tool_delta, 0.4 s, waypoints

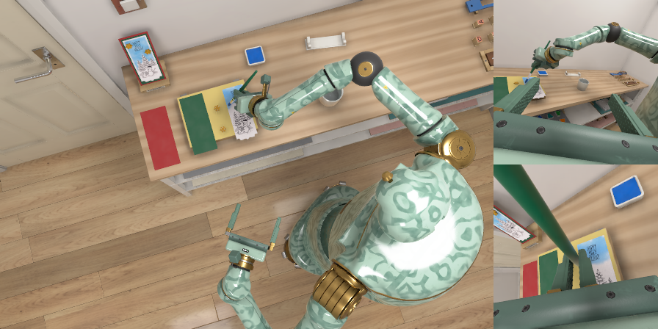R -34 1332 463, -47 68 56, 88 40 26, 11. L 24 1198 54, 32 7 94, 95 -5 -32, 110. Base. Camera 1471, -1 99 16, 100 1 0

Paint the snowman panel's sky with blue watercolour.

R502511497500499500490 L500499500 B500500500
